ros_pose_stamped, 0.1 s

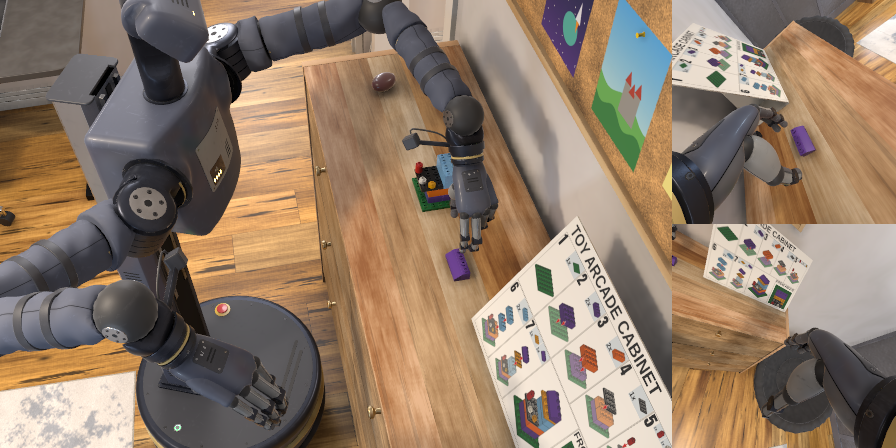R 337 -510 277, 0 0 -100, 100 0 0, 96, tips 15 -12 123, 21 106 124, 4 106 125, -13 107 122, -28 104 102. L 597 -5 85, -2 0 -100, -39 92 1, 71, tips 15 -4 124, 24 -90 125, 6 -89 125, -10 -40 66, -21 -39 59. Base. Camera 606 -930 1187, -17 62 -77, 97 22 -4
right_pose: {position: {x: 0.3370, y: -0.5097, z: 0.2768}, orientation: {x: 0.707, y: 0.707, z: 0.000, w: 0.000}}
right_gripper: {position: 0.0960}
right_thumb: {thumb_x: 0.0149, thumb_y: -0.0120, thumb_z: 0.1231}
right_index: {index_x: 0.0211, index_y: 0.1056, index_z: 0.1242}
right_middle: {middle_x: 0.0039, middle_y: 0.1063, middle_z: 0.1253}
right_ring: {ring_x: -0.0126, ring_y: 0.1067, ring_z: 0.1216}
right_little: {little_x: -0.0282, little_y: 0.1044, little_z: 0.1022}
left_pose: {position: {x: 0.5970, y: -0.0048, z: 0.0849}, orientation: {x: 0.201, y: -0.979, z: -0.001, w: 0.009}}
left_gripper: {position: 0.0709}
left_thumb: {thumb_x: 0.0147, thumb_y: -0.0037, thumb_z: 0.1239}
left_index: {index_x: 0.0236, index_y: -0.0898, index_z: 0.1254}
left_middle: {middle_x: 0.0064, middle_y: -0.0893, middle_z: 0.1249}
left_ring: {ring_x: -0.0097, ring_y: -0.0404, ring_z: 0.0661}
left_little: {little_x: -0.0214, little_y: -0.0392, little_z: 0.0593}
base: {forward: 0.0000, left: 0.0000, turn_left: 0.000}

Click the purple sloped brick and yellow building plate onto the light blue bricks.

right_pose: {position: {x: 0.3370, y: -0.5092, z: 0.2768}, orientation: {x: 0.707, y: 0.707, z: 0.000, w: 0.000}}
left_pose: {position: {x: 0.6036, y: -0.0277, z: 0.0607}, orientation: {x: 0.206, y: -0.979, z: 0.001, w: -0.001}}
left_gripper: {position: 0.0706}
left_thumb: {thumb_x: 0.0146, thumb_y: -0.0034, thumb_z: 0.1239}
left_index: {index_x: 0.0236, index_y: -0.0902, index_z: 0.1253}
left_middle: {middle_x: 0.0064, middle_y: -0.0899, middle_z: 0.1250}
left_ring: {ring_x: -0.0097, ring_y: -0.0401, ring_z: 0.0659}
left_little: {little_x: -0.0207, little_y: -0.0389, little_z: 0.0593}
